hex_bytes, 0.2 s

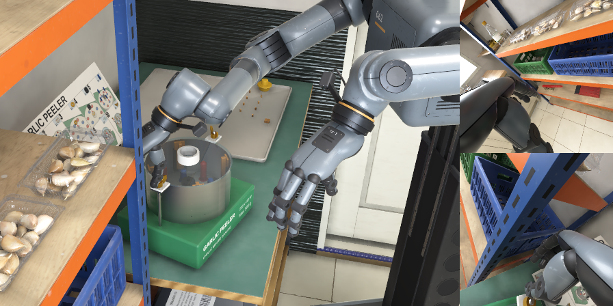R -158 752 1037, 0 100 -1, -92 -1 -39, 34, tips 15 22 123, 26 72 125, 6 72 125, -13 40 67. L 136 574 755, 0 100 1, 77 -1 64, 96, tips 17 13 122, 29 -106 123, 6 -107 125, -18 -107 121. Base. Camera 958, 2 54 84, 100 -3 0

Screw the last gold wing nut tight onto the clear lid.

8517F67CC800800800A5A7FC7EB7FC8008008008008008008008008007F68027FE8008008000008008008008008008008008008008008008008008007FA
